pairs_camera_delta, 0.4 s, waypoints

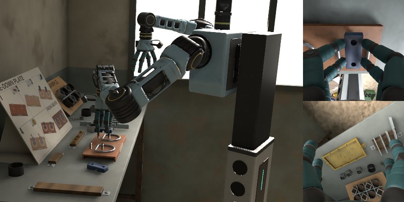R -32 -154 1810, -4 97 24, -56 18 -81, 112, tips 19 -66 131, 19 66 131, -19 66 131, -19 -66 131. L -189 107 1543, -4 97 24, 10 -23 97, 22, tips 19 19 130, 19 -19 131, -19 -19 131, -19 19 131. Base. Camera 546, 4 -97 -24

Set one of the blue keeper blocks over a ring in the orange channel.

R: position x=+0 y=+0 z=+0 | L: position x=-1 y=+6 z=+1 rotation rx=-0.1 ry=+0.0 rz=+0.0 grip=-15 thumb thumb_x=+0 thumb_y=-15 thumb_z=-5 index index_x=+0 index_y=+24 index_z=-10 middle middle_x=+0 middle_y=+24 middle_z=-11 ring ring_x=+0 ring_y=-24 ring_z=-10 | base forward=+0 left=+0 turn_left=+0.0
